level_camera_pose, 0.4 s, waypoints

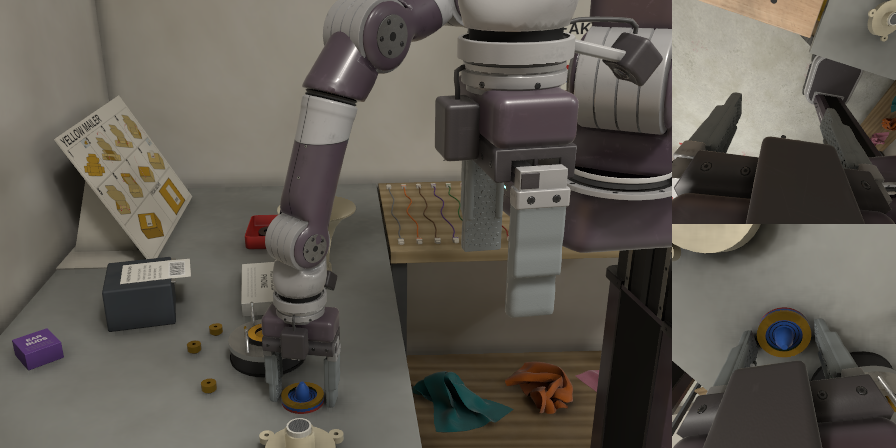R -60 567 840, -1 100 0, -98 -1 20, 68. L 109 204 451, 1 100 0, -10 0 100, 94. Base. Camera 1399, -1 36 93, 100 3 0
R485642460499600500402499520068 L527551363501600500490500600094 B500500500

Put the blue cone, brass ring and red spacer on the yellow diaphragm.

R485642460499600500402499520050
